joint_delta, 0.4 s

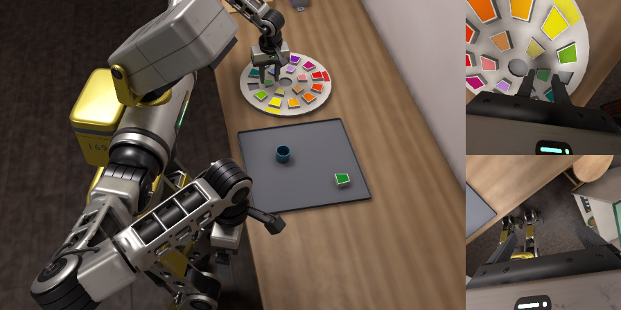R joints -5 113 35 127 -54 97 -132, 279 -291 293, 0 0 -100, 0 -100 0, 110. L joints 39 109 -66 125 -92 61 -50, 250 443 48, 0 0 -100, -94 -35 0, 34. Torso joints 374. Base. Camera 394 -761 1172, -14 61 -78, 98 19 -3

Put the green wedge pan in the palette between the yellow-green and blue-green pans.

R500500500500500500500500 L512358611517462651636507 B500500500
